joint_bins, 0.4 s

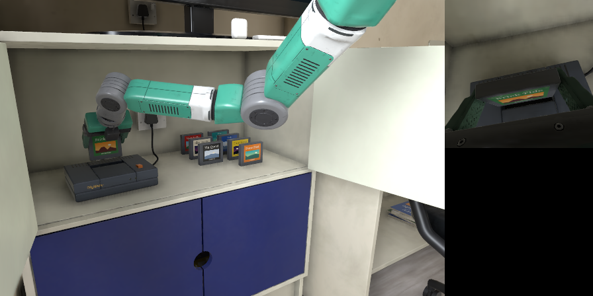R joints 13 47 -70 78 5 -67 57, 658 247 715, 74 4 -67, 5 -100 0, 89. Torso joints 14. Base. Camera -284 405 941, 83 -49 -27, -51 -86 0

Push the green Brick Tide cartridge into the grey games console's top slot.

129 125 127 126 126 131 128 184 128 128 128 128
